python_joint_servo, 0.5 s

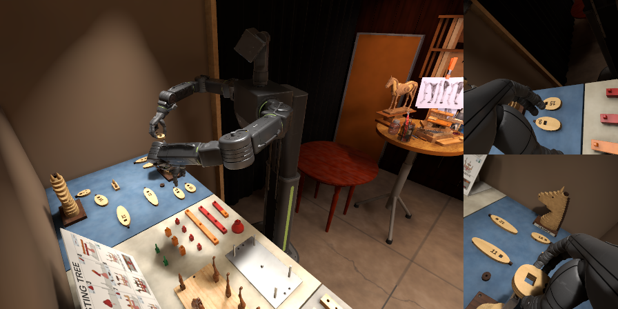R joints 81 72 -85 114 82 -48 30, 510 -239 245, -7 24 -97, 95 31 1, 34, tips 13 15 105, 19 62 105, 6 61 105, -8 36 48, -18 35 44. L joints 94 42 -106 89 131 -69 -85, 477 128 202, -1 0 -100, 50 87 0, 55, tips 13 -5 104, 20 -73 105, 5 -73 105, -8 -34 55, -18 -33 50. Torso joints 830. Base. Camera 545 962 789, -29 -81 -51, -94 35 -2
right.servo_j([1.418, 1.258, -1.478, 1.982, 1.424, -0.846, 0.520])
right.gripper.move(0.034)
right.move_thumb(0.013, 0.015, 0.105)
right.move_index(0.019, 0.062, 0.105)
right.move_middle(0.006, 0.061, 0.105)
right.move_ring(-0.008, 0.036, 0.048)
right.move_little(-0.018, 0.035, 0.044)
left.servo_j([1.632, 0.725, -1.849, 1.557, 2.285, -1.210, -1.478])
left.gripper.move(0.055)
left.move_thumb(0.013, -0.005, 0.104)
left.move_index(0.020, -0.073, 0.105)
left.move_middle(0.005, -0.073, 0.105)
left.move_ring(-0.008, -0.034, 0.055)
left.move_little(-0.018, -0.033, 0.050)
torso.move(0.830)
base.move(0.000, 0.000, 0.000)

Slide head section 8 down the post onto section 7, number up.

right.servo_j([1.344, 1.280, -1.507, 2.010, 1.335, -0.764, 0.564])
right.gripper.move(0.019)
right.move_thumb(0.016, 0.045, 0.095)
right.move_index(0.018, 0.046, 0.101)
right.move_middle(0.005, 0.049, 0.101)
right.move_ring(-0.008, 0.036, 0.047)
left.servo_j([1.632, 0.725, -1.849, 1.556, 2.285, -1.210, -1.478])
left.gripper.move(0.056)
left.move_index(0.020, -0.072, 0.105)
